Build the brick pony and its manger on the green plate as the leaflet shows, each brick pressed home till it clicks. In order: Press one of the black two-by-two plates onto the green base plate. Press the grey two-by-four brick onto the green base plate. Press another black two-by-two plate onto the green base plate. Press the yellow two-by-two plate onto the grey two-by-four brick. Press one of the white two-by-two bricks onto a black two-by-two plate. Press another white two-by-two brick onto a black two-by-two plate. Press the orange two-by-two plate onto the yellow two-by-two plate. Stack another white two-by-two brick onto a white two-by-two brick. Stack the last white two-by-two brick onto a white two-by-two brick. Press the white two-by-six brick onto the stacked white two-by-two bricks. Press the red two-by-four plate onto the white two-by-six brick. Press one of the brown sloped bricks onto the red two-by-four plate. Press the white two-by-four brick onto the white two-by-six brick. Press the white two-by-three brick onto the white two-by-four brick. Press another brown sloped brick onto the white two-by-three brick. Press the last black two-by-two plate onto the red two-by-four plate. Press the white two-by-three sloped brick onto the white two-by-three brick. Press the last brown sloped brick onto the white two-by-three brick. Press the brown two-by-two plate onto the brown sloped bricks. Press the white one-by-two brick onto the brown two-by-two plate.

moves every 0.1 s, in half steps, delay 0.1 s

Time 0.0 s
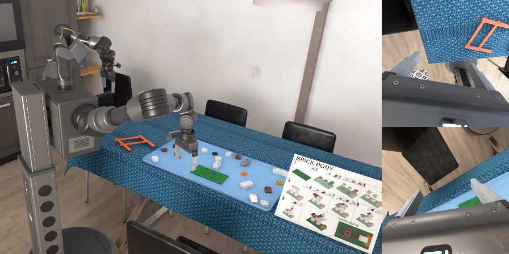C525 R502703588500600500440500580110e470614538 L380685773500600500560500420110e318603767

hold
B500500497
B500500490
B500500479
R500500498 B500500468
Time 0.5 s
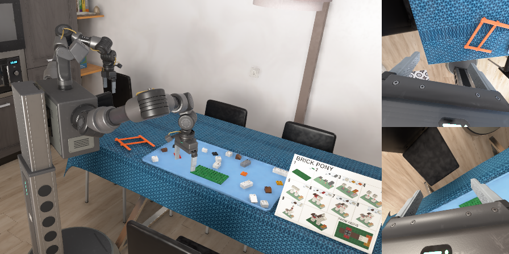C525 R501703585500600500441500581110e469614537 L382685772500600500559500419110e320603767

R500500496 L502498498 B500500457
B500500449
L502500498 B500500440
R498500498 L502500498 B500500434
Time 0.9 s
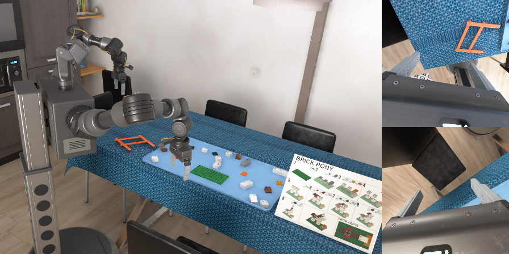C525 R494703566500600500452500588110e458614524 L401684767500600500548500412110e336603769

R498500498 B500500427
B500500422
B500500420
B500500417
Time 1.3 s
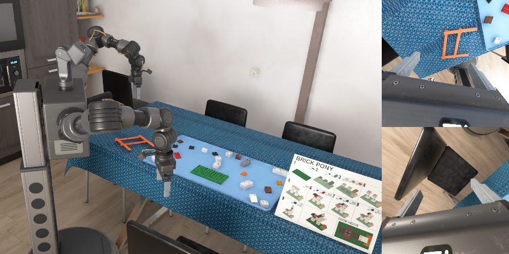C525 R477703536500600500472500596110e433615503 L430685752500600500528500404110e366603769

B500500417
B500500418
L500500500 B500500420
B500500424
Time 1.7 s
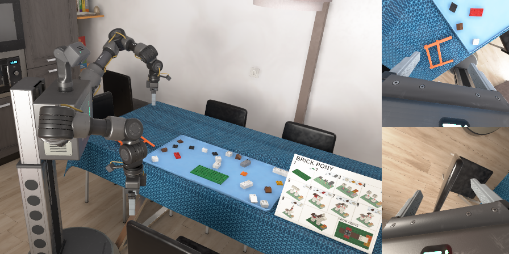C525 R451703508500600500496500600110e401615487 L457685729500600500504500400110e399603760

B500500428
B500500435
L498500502 B500500442
B500500451
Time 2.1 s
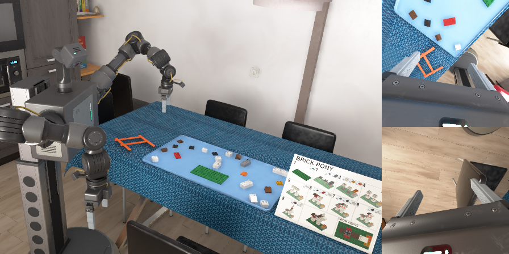C525 R425703489500600500516500599110e370615479 L475684705500600500484500401110e426603747

B500500459
R502500502 L500500502 B500500470
B500500481
L500500504
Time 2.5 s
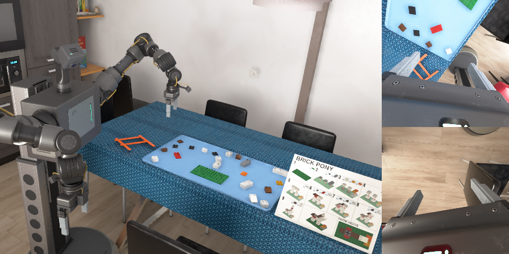C525 R409703482500600500527500596110e352615477 L482684691500600500473500404110e440603737

R502498502 B509500507
L500500504 B524500525
R508500501 B539501540
R516504500 L512508501 B547502548
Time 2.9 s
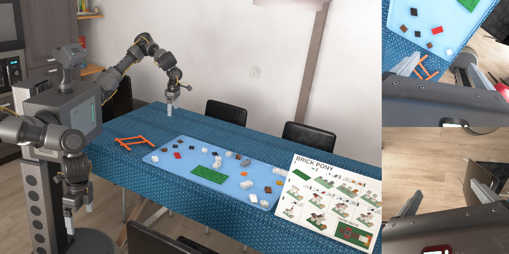C525 R419703483501600500524500597110e358614476 L484683694501600500476500403110e442603737

B546502546
R502500502 B535501534
B518500518
R482496498 L486490498
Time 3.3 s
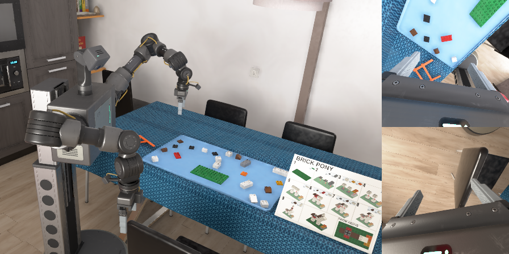C525 R456704489499600500512500599110e395614475 L495686707499600500488500401110e445603744

B499500500
B501500500
B503500502
B505500504
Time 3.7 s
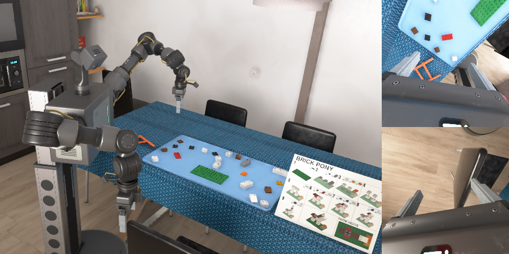C525 R454703488500600500512500599110e397614475 L493684707500600500488500401110e445603745

B505500506
L496498500 B506500507
B506500507
B507500507
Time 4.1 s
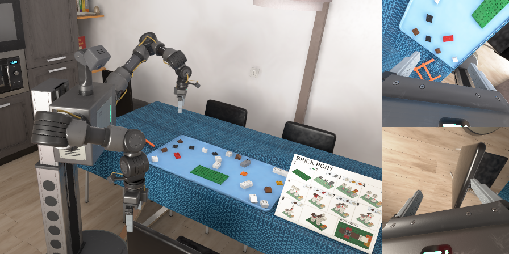C525 R459703490500600500510500599110e402614475 L494684708500600500490500401110e446603745

B508500508
B509500509
B510500510
B510500510
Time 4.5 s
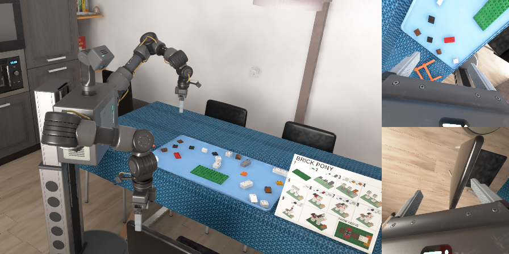C525 R466703491500600500508500600110e408614475 L496685711500600500492500400110e446603747

B510500510
B511500511
B511500511
B511500511
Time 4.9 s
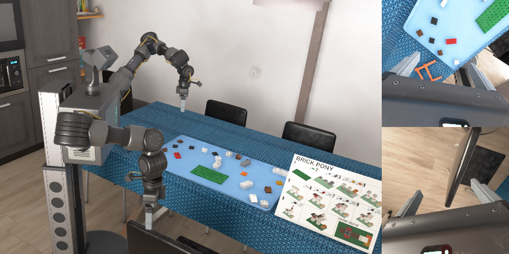C525 R474703494500600500505500600110e417614476 L498684714500600500495500400110e447603748

B511500511
B511500512
B511500512
B511500511
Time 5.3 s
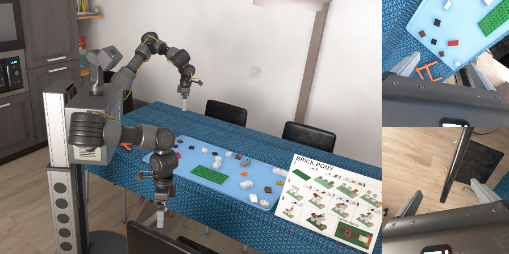C525 R483703497500600500501500600110e426614477 L499684718500600500499500400110e447603750

B511500510
B511500510
B510500510
B509500510
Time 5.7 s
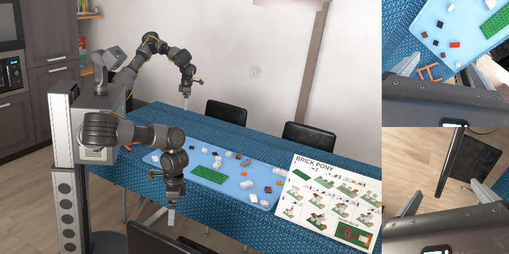C525 R491703500500600500498500600110e435614478 L501684721500600500502500400110e448603752

B509500509
B509500508
B508500508
B507500507
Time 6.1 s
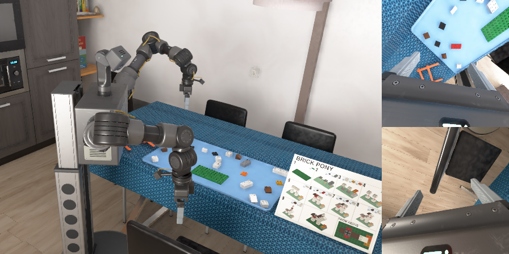C525 R498703503500600500496500600110e443614480 L502684724500600500504500400110e448603754

B506500506
B505500505
B504500505
B503500503
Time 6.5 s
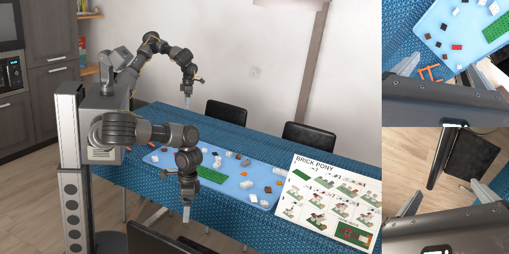C525 R503703505500600500494500600110e448614481 L503684726500600500506500400110e448603755

B503500502
hold
hold
hold
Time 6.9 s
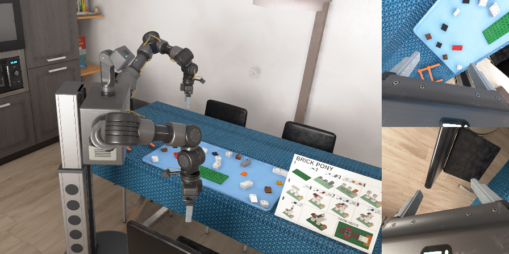C525 R504703505500600500493500600110e451614481 L503684727500600500507500400110e448603755

hold
hold
hold
hold
hold
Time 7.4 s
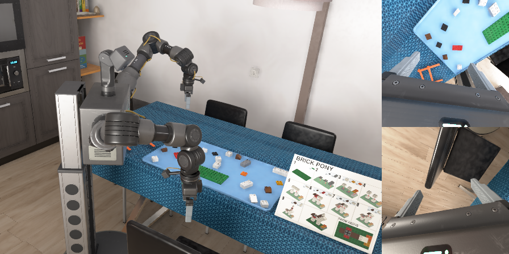C525 R504703505500600500493500600110e450614481 L503684727500600500506500400110e448603755

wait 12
R498500498
R498498496502502498500
R497498494
R495496491502502498500
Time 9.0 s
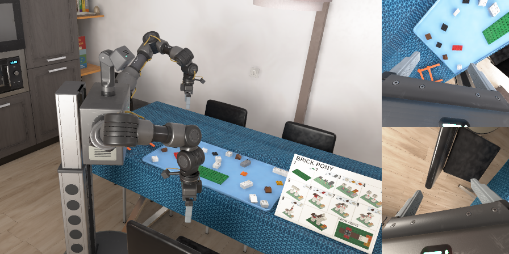C525 R504703505501600501494499600110e450615481 L503684727500600500506500400110e448603755

R493496489504502496500e479502492
R493496489507504495500e473504489
R491496487507504495500e471510487
R489498487507504495500e470516484
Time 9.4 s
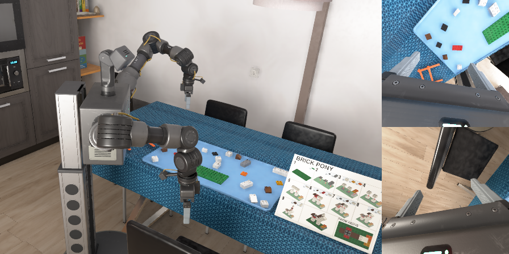C525 R503702502503600504496496600110e446616479 L503684727500600500506500400110e448603755

R489500487509504495500e466518482
R491500487511504493500e464522482
R491502489511504493500e462526480
R491504493513504493500e464530480
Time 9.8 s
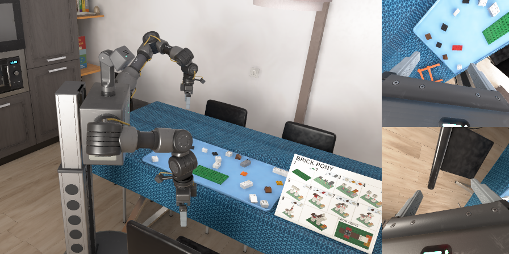C525 R501702500508599511499489599110e439619475 L503685727500600500506500400110e448603755

R493506495515504492500e464534480
R494510499515502492500
R498512504515500490500
R501512510517498490500
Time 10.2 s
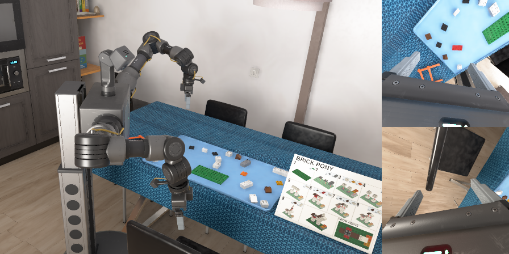C525 R499704499513597521500479598110e431627471 L503684727500600500506500400110e448603755

R504512517519496490500
R507514523519494490500
R513514530519492490500e490556485
R516514536521490488500e497564488
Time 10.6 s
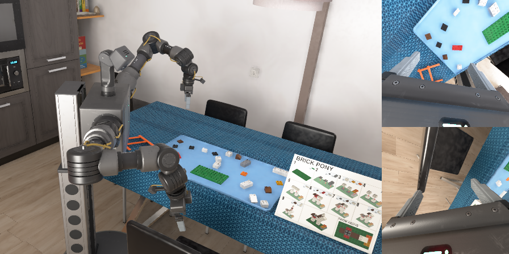C525 R500707503519592534495466594110e426637467 L503684727500600500506500400110e448603755

R521510543521488488500e505566489
R526508551519486488500e519560494
R532504558518482486500e529558497
R533498564518480486500e534552500
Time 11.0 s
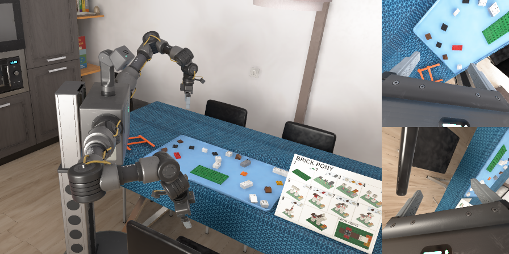C525 R505709512523584549483454587110e428650465 L503684727500600500506500400110e448603755

R536492569516478486500
R536488571514476485500e548542505
R538482573512474483500e553532508
R537474577510472483500e559518511
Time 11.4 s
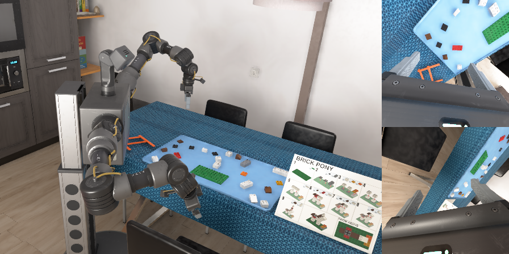C525 R512707526522576562464448577110e436661465 L503684727500600500506500400110e448603755

R535470579508472483500e563510513
R533464578504470482500e568502518
R529460578502470482500e568492520
R526458571500470482500e564480521
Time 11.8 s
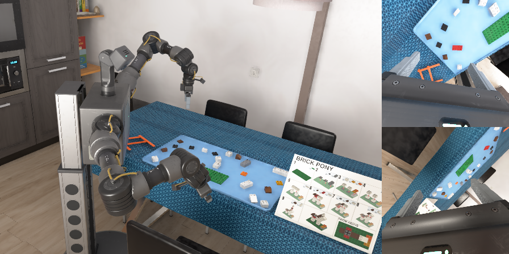C525 R519701542517570569443450565110e449663469 L503684727500600500506500400110e448603755

R524454569496470481500e566470526
R521452565494472481500e561462529
R517452560490474483500e555452528 Le500502500
R514452554488474483500e549440530
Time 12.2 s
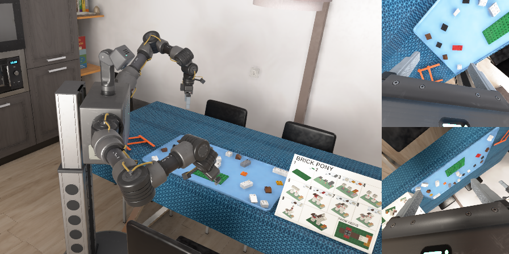C525 R524691556512570570425460553110e462658474 L503684727500600500506500400110e449602755

R511454546486474482500e544440533
R512450540486476482500e535432530
R508454533484480482500e527432529
R507454529484482482500e519428530
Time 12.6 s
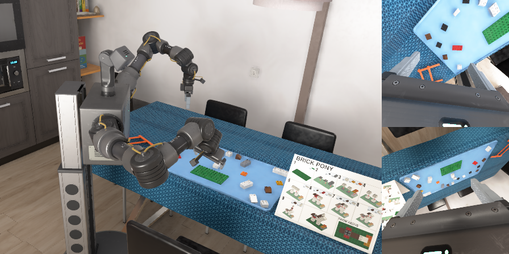C525 R526682565509576564413475542110e471645481 L503684727500600500506500400110e448603755

R505456523482484484500e513428530
R504456517482486484500e507428531
R503456512482488484500e501430530
R503460506481490486500e495432528
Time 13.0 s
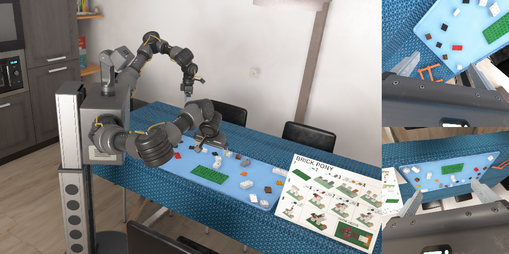C525 R527673570512582556406491534110e474630487 L503685727500600500506500400110e448603755

R504460502483490486500e491434527
R502462498483492486500e487440525
R502464496483494488500e483446522
R500468496485496488500e483448524
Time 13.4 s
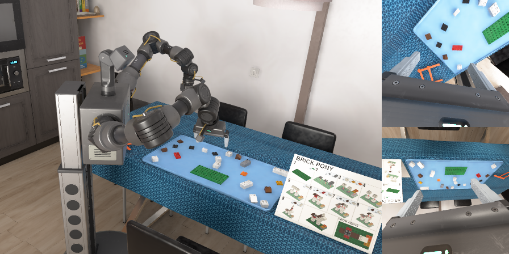C525 R528665570517587546404504528110e472617492 L503684727500600500506500400110e449603755

R501470494487498490500e482454520
R501472494487498490500e482458518
R501474492489498491500e482464516
R501478492491498493500e482470514
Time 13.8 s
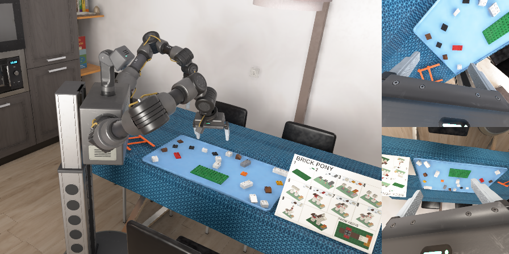C525 R528659569523589538404514525110e469607496 L503684727500600500506500400110e448603755

R499482492493500495500e485476510
R499486494494500495500e489482509
R498488496496500498500e491486507
R500494498498500498500
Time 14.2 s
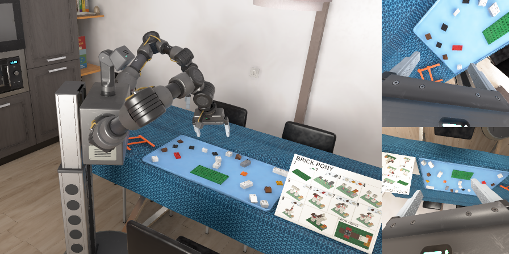C525 R528655567526590534405519524110e466602499 L503684727500600500506500400110e448603755

hold
R500500500
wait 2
B500500501
B500500506
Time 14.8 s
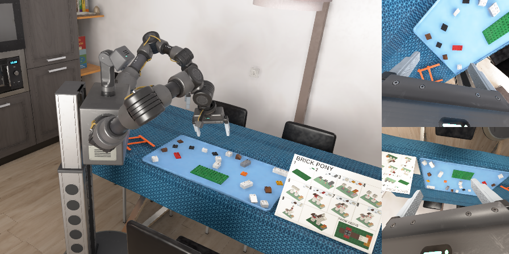C525 R528655567527590534405519524110e465601499 L503684727500600500506500400110e448603755

B500500513
B500500522
B500500530
R500500504 L498500504 B500500537
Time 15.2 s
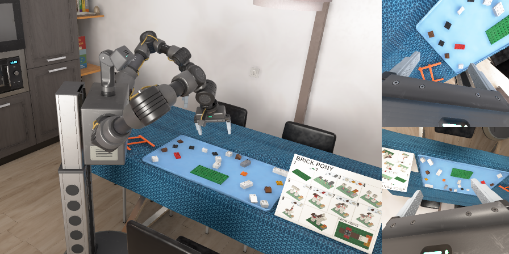C525 R530655573525590535404519520110e469602501 L498684731500600500511500401110e444603757

B500500544
B500500551
B500500558
R500498502 B500500563
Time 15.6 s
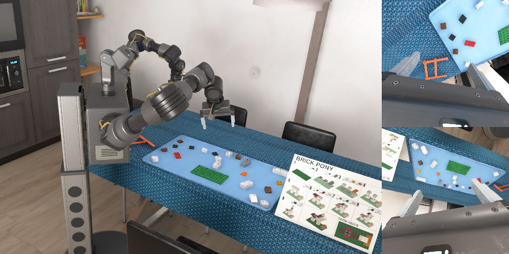C525 R536655591520590538402519507110e484602511 L482684744500600500524500403110e427603762

L498500502 B500500569
R500500502 B500500574
B500500577
B500500581
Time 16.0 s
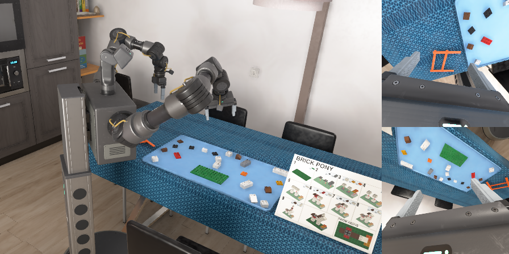C525 R539655620512590541403519487110e504601530 L456684759500600500543500410110e399603764

B500500584
B500500584
B500500588
R498498500 L498500500 B500500588
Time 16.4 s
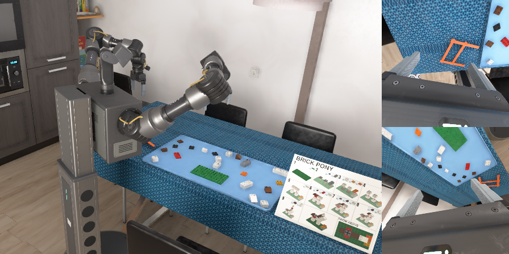C525 R536655655502590543409519464110e523601558 L421684769500600500564500423110e365603760

B500500587
B500500585
R500500500 B500500583
B500500581
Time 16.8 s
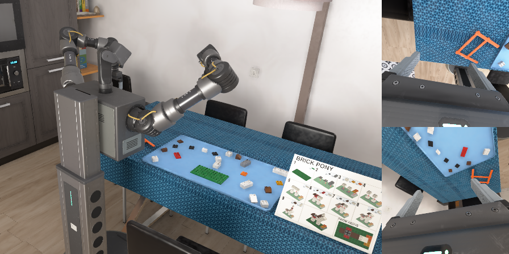C525 R523655688491590542421519442110e535601592 L384685770500600500581500441110e331603748

B500500577
B500500573
B500500570
B500500564
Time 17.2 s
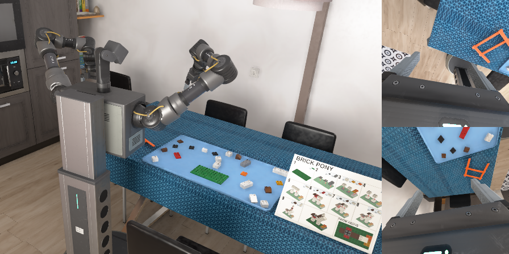C525 R506655714482590539436519426110e538601624 L352685763500600500592500461110e304603729

L502500500 B500500557
R502500496 B500500551
B500500545
B500500537
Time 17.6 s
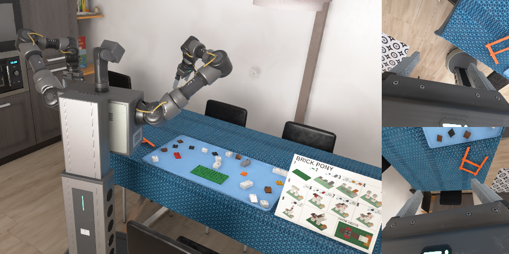C525 R489655730476590536449519416110e536601648 L330685754500600500597500476110e288603712

L502498500 B500500529
B500500521
R504500498 B500500514
L504500500
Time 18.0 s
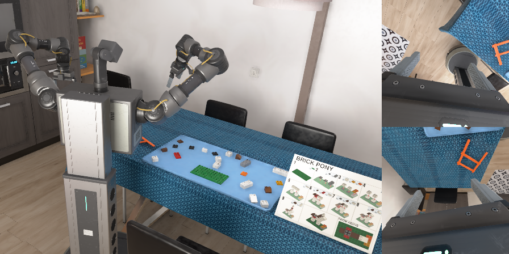C525 R480655737473590534455519413110e534601660 L319684748500600500599500484110e280603701

hold
hold
hold
hold
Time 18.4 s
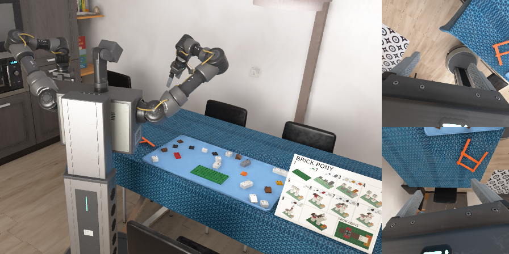C525 R480655737473590534456519412110e533602661 L319684748500600500599500485110e280603700

hold
R500506500
R502514498498498498500
R502528498
R504542498496496496500
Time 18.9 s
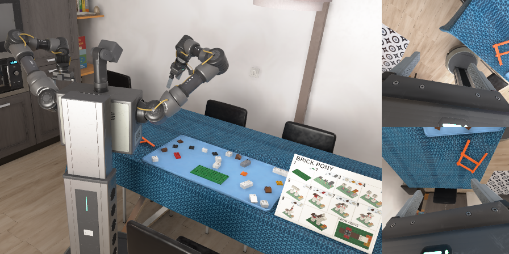C525 R481657737473591533457519412110e534602661 L319684748500600500599500485110e280603700

R504558498495494493500
R506572499495492491500
R506588499493492489500e503520529
R508604497491490487500e500524536
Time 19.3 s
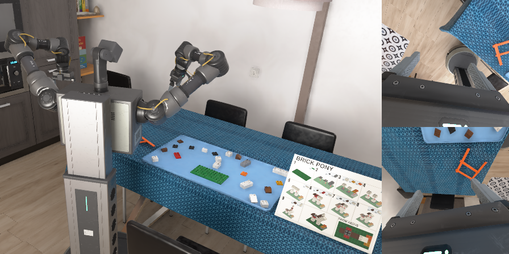C525 R482669737476593529461518410110e535606665 L319684748500600500599500485110e280603700

R509618495489488487500e497532546
R509632495490486485500e496542556
R511638495488486484500e491548563
R513640493486484484460e494566570
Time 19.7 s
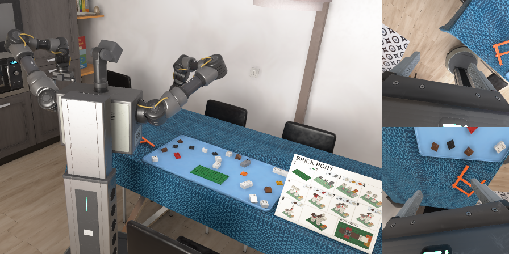C525 R483695736484597520471515405110e534612674 L319684748500600500599500485110e280603700

R513638493486484484460e492576572
R511636495487486486460e486572567
R511624495489488489460e485574559
R509612495489488489460e488578551
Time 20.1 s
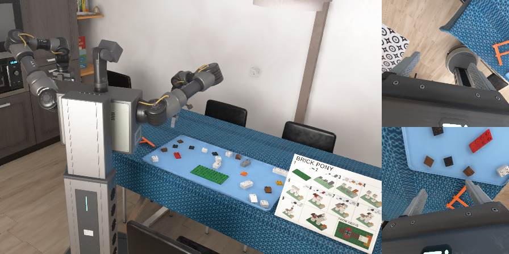C525 R486723735492599509483508402080e532626688 L319684748500600500599500485110e280603700

R507592495491490491460
R506582497491492493469
R506562499494494495500
R504550498496494496500
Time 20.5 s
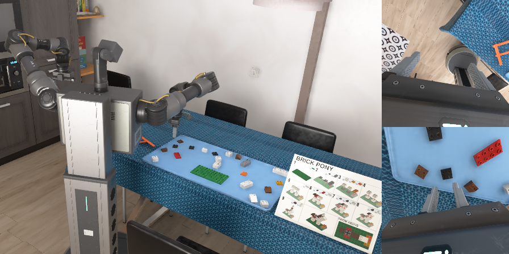C525 R487742734498600502490502401031e529640697 L319684748500600500599500485110e280603700

R502532498498496496500
R500520498498498498500
R500510498
hold
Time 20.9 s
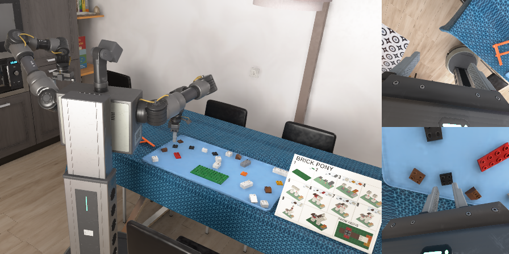C525 R487748734500600500492500400031e527645701 L319684748500600500599500485110e280603700

R502500500500500500500
hold
R500498500
hold
hold
R498498500
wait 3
R502500498500502500500
R504504496500504500500
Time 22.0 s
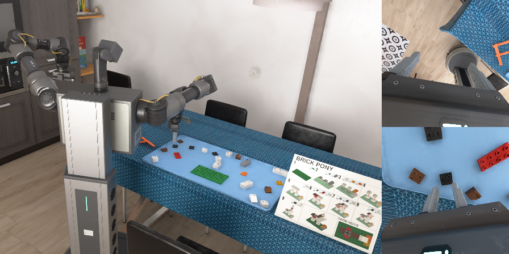C525 R487748734500600500493500400031e526645701 L319685748500600500599500485110e280603700

R507510495500506500500
R507516495
R504524496500504500500e506530499
R502530498e508536499
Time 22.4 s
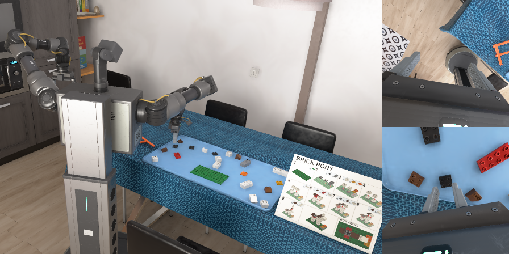C525 R488750733500600500489500401031e527646700 L319684748500600500599500485110e280603700

R502530498
R500524500
R498518500
R500510500
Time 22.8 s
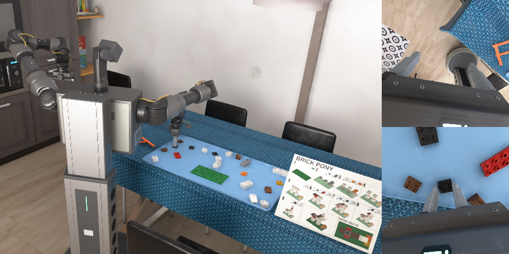C525 R489755733500600500488500401031e528652700 L319684748500600500599500485110e280603700

R500504500
hold
hold
R500498500
R500496500
